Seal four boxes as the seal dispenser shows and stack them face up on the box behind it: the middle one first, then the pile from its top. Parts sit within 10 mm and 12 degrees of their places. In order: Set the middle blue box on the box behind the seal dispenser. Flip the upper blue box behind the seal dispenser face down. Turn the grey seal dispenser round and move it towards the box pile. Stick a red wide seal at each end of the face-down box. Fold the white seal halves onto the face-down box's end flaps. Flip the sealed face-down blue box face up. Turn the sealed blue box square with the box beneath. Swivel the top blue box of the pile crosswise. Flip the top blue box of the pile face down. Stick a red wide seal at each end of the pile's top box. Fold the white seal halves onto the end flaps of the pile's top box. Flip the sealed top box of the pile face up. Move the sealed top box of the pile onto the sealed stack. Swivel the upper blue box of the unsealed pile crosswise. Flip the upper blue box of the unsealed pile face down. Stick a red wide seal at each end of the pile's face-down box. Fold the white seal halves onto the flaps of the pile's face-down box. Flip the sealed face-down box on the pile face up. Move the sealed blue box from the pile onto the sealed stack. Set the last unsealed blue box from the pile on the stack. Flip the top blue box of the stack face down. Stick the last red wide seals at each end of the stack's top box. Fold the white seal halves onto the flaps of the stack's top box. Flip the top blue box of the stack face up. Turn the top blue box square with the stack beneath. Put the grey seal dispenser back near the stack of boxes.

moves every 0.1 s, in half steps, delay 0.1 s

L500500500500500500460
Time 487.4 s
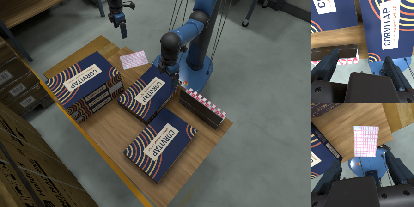C560 R440692479500600500449500586094e482653544 L506692395500600500448500586094e544659460

L506506502499500502460
L516518501494498505460
L534534507489496509500
R502498501 L555548511483496515460
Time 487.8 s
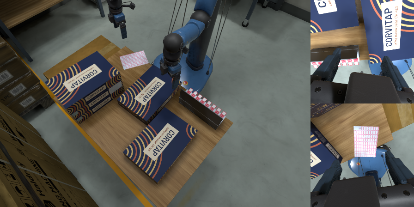C560 R440692479500600500449500586094e482653544 L509697395496600495447502585072e548662465

L577554519479494517460
L588552527479492517460
L589544532480492518460
L584538533481492516471
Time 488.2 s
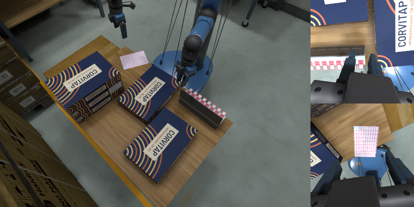C560 R440692479500600500449500586094e482653544 L528708400483597480442507581014e562668486

L567530527485494511500
L545520519490496508500
L525510510495496504500
hold
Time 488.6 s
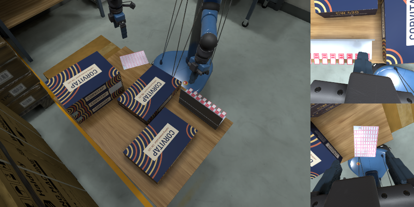C560 R440692479500600500449500586094e482653544 L539713405478593471438509578000e565668500

hold
L500500500
B502502501
B506508505
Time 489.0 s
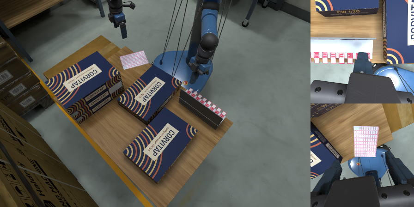C560 R440692479500600500448500586094e482653544 L539713405478593471438510578000e565668500

B512516509
B518523514
B523530518
B527536521
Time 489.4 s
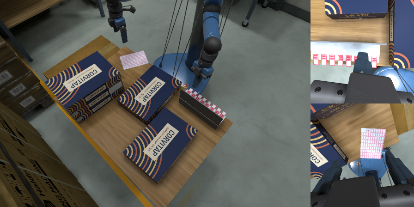C560 R442692463500600500445500584094e481653529 L543712393479593470435510575000e566668488

B530541524
B533544526
B534547527
B535548528
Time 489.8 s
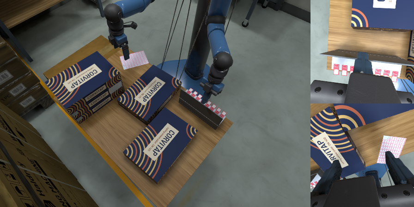C560 R447692430500600500439500579094e481653500 L554713368482593469429510570000e569668465

B534547528
B534546527
B532543526
B529539523
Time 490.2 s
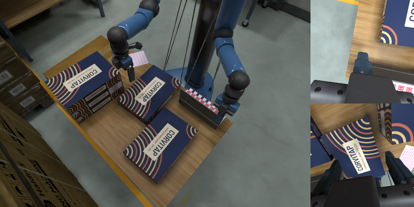C560 R457692392500600500432500573094e483653468 L569713340485593468423509563000e574668442

B525533520
B520527516
B515520513
B510513508
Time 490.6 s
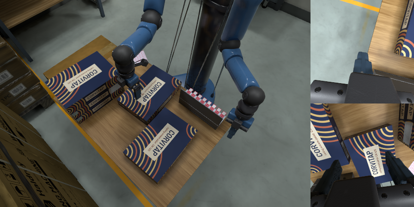C560 R463693375500600501428499570094e486653449 L577713328486593467421509560000e578668427

hold
hold
hold
hold
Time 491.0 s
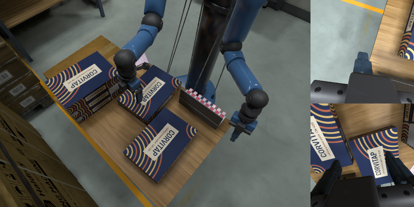C560 R463692374500600500428500570094e487653447 L578712328486593466420510560000e579668426

hold
hold
hold
hold
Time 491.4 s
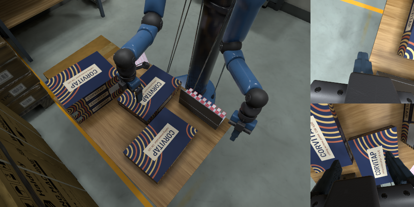C560 R464692373500600500428500570094e487653447 L578713327486593467420509560000e579668426

hold
hold
hold
R500508500e500510500 L500510500e500510500
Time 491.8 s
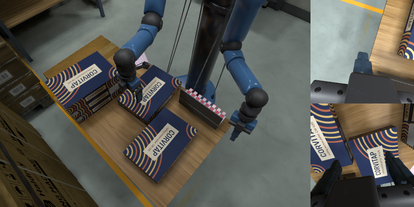C560 R464692374500600500428500570094e487653447 L578713327486593467420510560000e579668426

R501524498e500524500 L500524500e500524500
R500536500e500536500 L500534500e500536500
R500534500e500536500 L500534500e500536500
R500522500e500526500 L500524500e500526500
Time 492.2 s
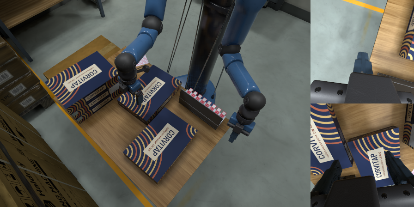C560 R464699373500600500428500570094e487660447 L578720327486593467420509560000e579675426

R500508500
hold
hold
hold
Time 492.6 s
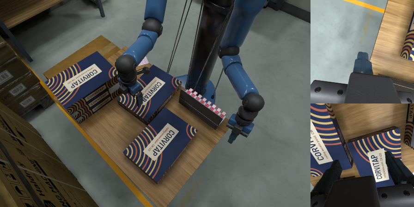C560 R464700373500600500428500570094e487661447 L578721327486593467420510560000e579676426

R499508512502500501460 L484502506503500499500
R497516525502498504460 L464506514506500499500
R494528544504498505460 L436510529510500500500
R491540562504498508500 L413514542513502499500
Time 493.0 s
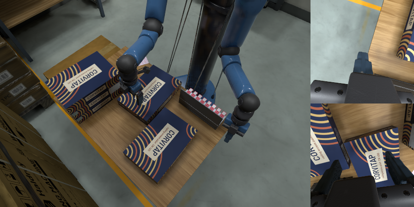C560 R463704379498600502428497569094e488664452 L570722331487595471420507560000e579676427

R492546572506496509500 L402518554514502497500
R491546574506496509460 L401520566513502499500
R492546572506496509460 L406520573512500501500
R492546572506496509460 L409520579510500500500
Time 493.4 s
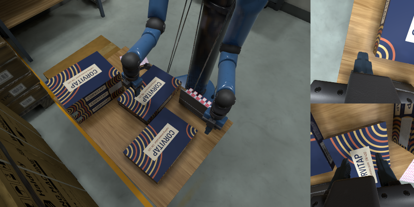C560 R461715396490599506426488566033e492671466 L546727346488597481421503561000e583676431

R493544570506496509460 L413520584509502501500
R493542570506496509500 L417520586508502503500
R493542573506496509500 L420520591508502503500
R493542573506496509500 L423520595507502505500
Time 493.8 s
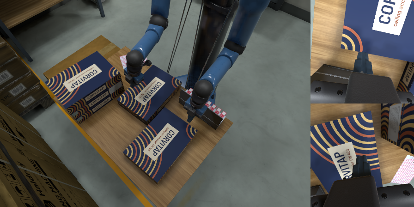C560 R459725412483598510425481563000e496675479 L528731366488598486422499562000e589675432

R493542570506498509500 L424520593507502505500
R493542570506498509500 L425520594507500505500
R494538569506496509500 L429518592507500505500
R494534561506496509500 L435516584508502503500
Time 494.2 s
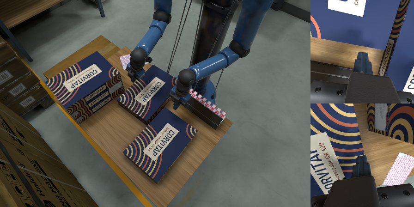C560 R458734428476596514425473560000e501676493 L512736386486598490422495562000e593675428

R495526545 L451512564
R497516529502498504500 L467506541505500503500
R500508514 L484504520
hold
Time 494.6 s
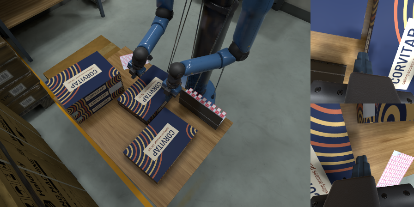C560 R457737433474595515425470559000e503676498 L506737394484598492422493562000e591675425

hold
hold
R497506501 L500510500
R494516501501500498500 L500524500500502500500
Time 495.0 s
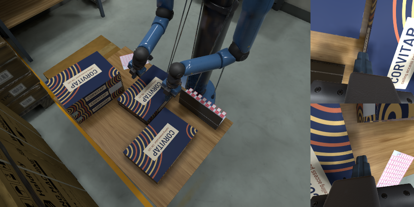C560 R457737433473595515425470559000e503676498 L506738394484598493422492562000e591675425

R493530503 L498540499
R494540505 L498552499
R497540505496500495500 L500548500
R499534502491500489500 L499536502
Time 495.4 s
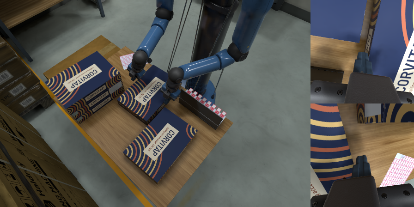C560 R456745434476596515424472559000e503676497 L506748394484598493423492563000e589676424

R504526498484500481500 L498518503
R509518494480500476500 L497504505
R511512491485500480500 L494500505
R512506489491500489500 L491500506
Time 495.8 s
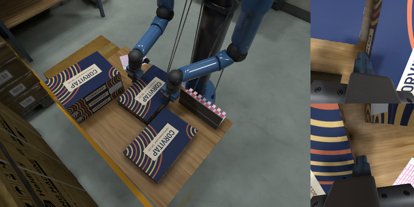C560 R458750433491600503422491561000e503676498 L505750394484598492423493563000e589676424

R508500491495500494500 L490498508
R511496491 L490494508
R508484491 L490482508
R507470493 L490470508
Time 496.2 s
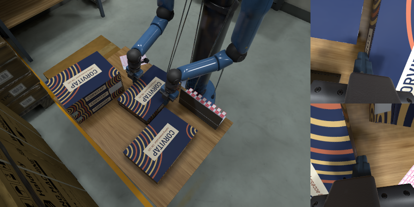C560 R458749432493600501421494562000e504676499 L505750395486599492422494563000e588676424

R507462493 L488460506
R507460493 L489456505
R507466493 L489462505
R507476493 L488472506
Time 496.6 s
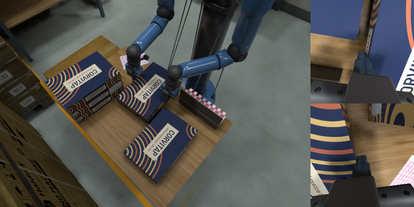C560 R458741432493600501421493562000e504676499 L505742395486599491422494562000e589676424

hold
hold
L489492505
hold
R505492493 L487490505
